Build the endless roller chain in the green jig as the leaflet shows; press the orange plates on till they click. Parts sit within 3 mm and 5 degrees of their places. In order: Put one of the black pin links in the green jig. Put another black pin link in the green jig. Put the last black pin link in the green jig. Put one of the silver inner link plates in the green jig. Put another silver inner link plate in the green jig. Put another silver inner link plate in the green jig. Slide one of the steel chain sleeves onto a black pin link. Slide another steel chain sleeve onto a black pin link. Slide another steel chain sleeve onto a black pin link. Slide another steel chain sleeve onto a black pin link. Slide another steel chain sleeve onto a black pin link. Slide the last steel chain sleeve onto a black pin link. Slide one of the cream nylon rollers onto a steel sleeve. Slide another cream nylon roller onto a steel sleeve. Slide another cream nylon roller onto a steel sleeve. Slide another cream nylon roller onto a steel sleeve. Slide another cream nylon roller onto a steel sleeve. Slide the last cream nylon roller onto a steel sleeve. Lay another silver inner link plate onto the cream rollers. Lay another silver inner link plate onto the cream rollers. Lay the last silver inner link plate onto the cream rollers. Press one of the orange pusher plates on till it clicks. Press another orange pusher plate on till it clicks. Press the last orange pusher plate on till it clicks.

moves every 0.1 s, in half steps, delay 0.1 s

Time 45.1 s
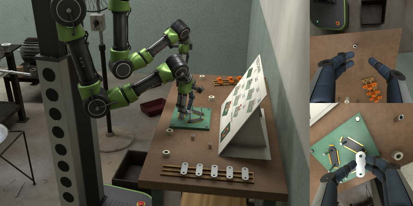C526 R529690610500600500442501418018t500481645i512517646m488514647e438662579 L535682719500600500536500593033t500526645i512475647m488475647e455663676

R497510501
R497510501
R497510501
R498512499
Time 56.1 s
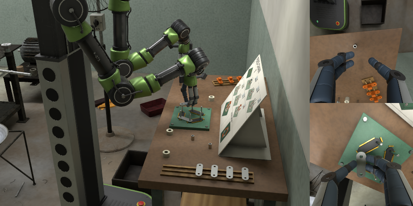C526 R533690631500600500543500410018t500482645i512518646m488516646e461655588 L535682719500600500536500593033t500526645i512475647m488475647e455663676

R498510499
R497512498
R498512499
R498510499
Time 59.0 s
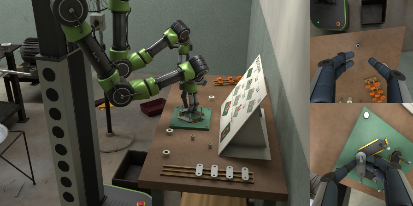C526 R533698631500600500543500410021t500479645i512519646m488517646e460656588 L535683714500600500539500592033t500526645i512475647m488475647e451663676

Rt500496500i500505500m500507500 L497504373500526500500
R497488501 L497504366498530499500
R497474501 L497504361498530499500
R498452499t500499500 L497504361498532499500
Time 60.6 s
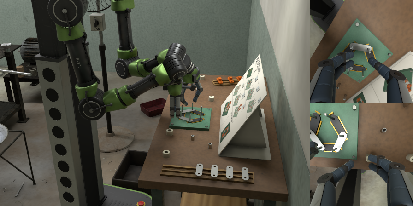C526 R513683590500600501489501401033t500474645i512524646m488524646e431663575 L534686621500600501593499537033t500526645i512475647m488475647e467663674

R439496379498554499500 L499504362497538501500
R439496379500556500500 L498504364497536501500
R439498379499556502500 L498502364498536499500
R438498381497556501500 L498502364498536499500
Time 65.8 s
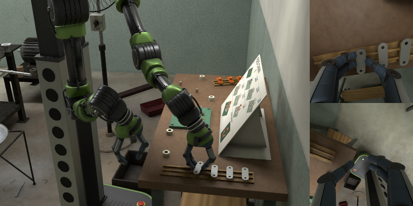C526 R475682512500600500406500467033t500474645i512524646m488524646e423663577 L533696522500600500589500455017t500517645i512481647m488483647e488630612

L512462597500494500500
L514478620500492500500
L515488630500494500500
L516492633500492500500
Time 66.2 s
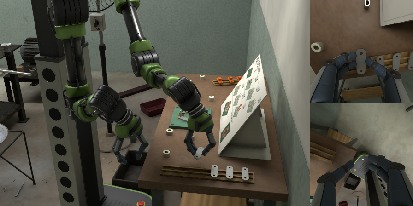C526 R475682513500600500406500467033t500474645i512524646m488524646e423663577 L535690538500600500591499458017t500517645i512481646m488483647e485644627

L516492633502492501500
L518492634502492501500
L518492634502492501500
R499498502 L516494636500492500500
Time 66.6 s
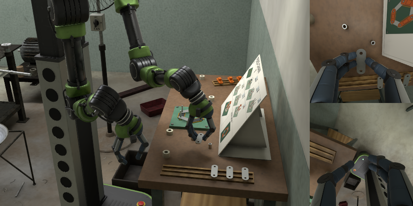C526 R475682513500600500406500467033t500474645i512524646m488524646e423663577 L538689560500600499593500462017t500517645i512481646m488483647e482654644

L515494634500492500500
L516494636500492500500
L516492633502492501500
L518492634502492501500
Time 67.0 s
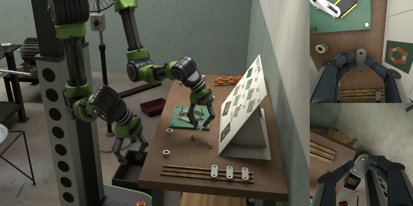C526 R475682513500600500406500467033t500474645i512524646m488524646e424663577 L541688583500600499594500467017t500517645i512481646m488483647e478660659

L517494631503492499500
L515494627501492498500
L514496617501494498500
L512500602500494500500
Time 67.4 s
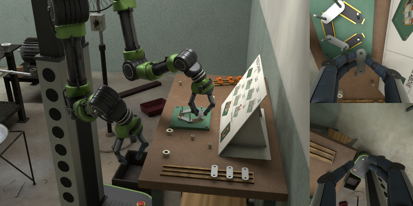C526 R475682513500600500406500467033t500474645i512524646m488524646e424663577 L545687605500600499596500471017t500517645i512481646m488483647e471663671

L508506581
L506512551
L503516525
hold
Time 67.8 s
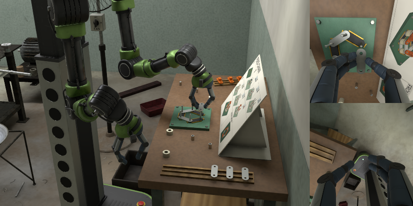C526 R475682513500600500406500467033t500474645i512524646m488524646e424663577 L546688618500600499596500473017t500517645i512481646m488483647e468663675

hold
hold
L497500501i500508499m500508497
hold
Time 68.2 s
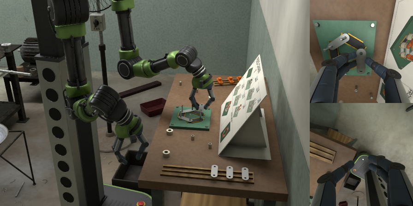C526 R475682513500600500406500467033t500474645i512524646m488524646e424663577 L546689619500600500596500473017t500517645i512481647m488483647e467663676

hold
L500498504
L499498506500502500500
L499500506
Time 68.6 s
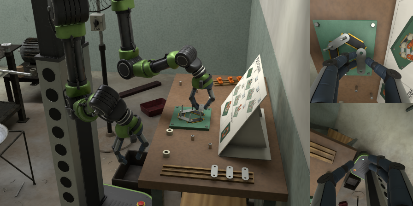C526 R475682513500600500406500467033t500474645i512524646m488524646e424663577 L546689619500600500596500473017t500517645i512482648m488484647e467663676

L498502503
L499506502500502500500
L499510502
L499512502
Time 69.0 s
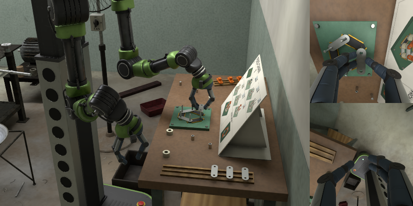C526 R475682513500600500406500467033t500474645i512524646m488524646e424663577 L546690619500600500596500472017t500517645i512482648m488484647e467663676

L499512502
L499514502
L499514502
L499512502
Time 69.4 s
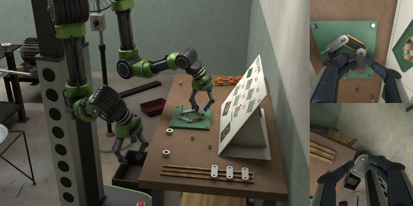C526 R475682513500600500406500467033t500474645i512524646m488524646e424663577 L546693619500600500596500472017t500517645i512482648m488484647e466663677

L499512502
L497512501
L497512501
L499512502
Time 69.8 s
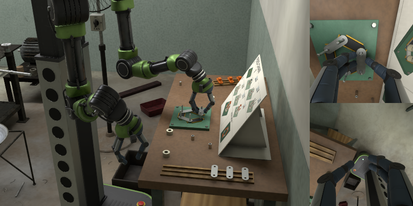C526 R475682513500600500406500467033t500474645i512524646m488524646e424663577 L546695619500600500596500472017t500517645i512482648m488484647e466663677

L499512502
L499512502
L499512502
hold
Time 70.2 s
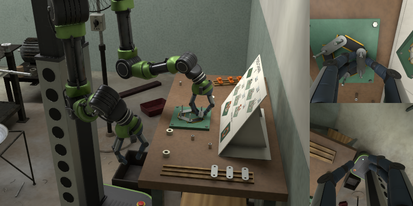C526 R475682513500600500406500467033t500474645i512524646m488524646e424663577 L546697619500600500596500472017t500517645i512482648m488484647e465663677

L499504502
L499498502
hold
hold
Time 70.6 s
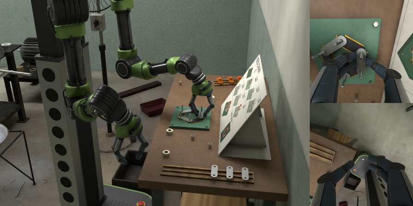C526 R475682513500600500406500467033t500474645i512524646m488524646e424663577 L546698619500600500596500472017t500517645i512482647m488484647e465663677

hold
hold
hold
Lt500496499i500504498m500504498
L499498502t500499500i500501500m500501500
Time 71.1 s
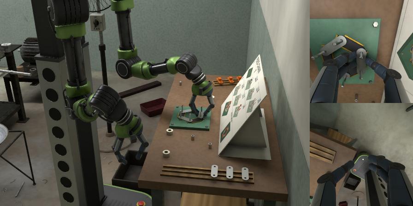C526 R475682513500600500406500467033t500474645i512524646m488524646e424663577 L546697619500600500596500472017t500517645i512482648m488484647e465663678

Lt500501500i500499500m500499500
Lt500502500i500497500m500497500
Lt500504500i500496500m500496500
L499496502t500506500i500493500m500494500
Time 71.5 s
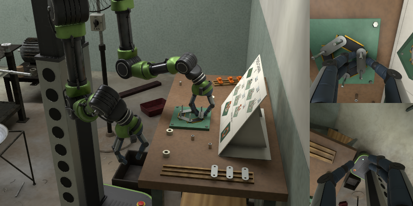C526 R475682513500600500406500467033t500474645i512524646m488524646e424663577 L546697619500600500596500472022t500520645i512480648m488482647e465663678

L499488502i500495499
L499476502i500498499
L497456501m500498500
L498442496
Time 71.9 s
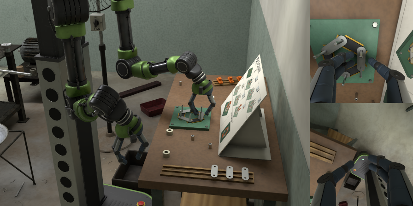C526 R475682513500600500406500467033t500474645i512524646m488524646e424663577 L546695619500600500596500472032t500525646i512475647m488476647e466663677

L492442479
L487456457500498500500
L477476427500496500500
L473496403500494500500t500496500i500505500m500505500
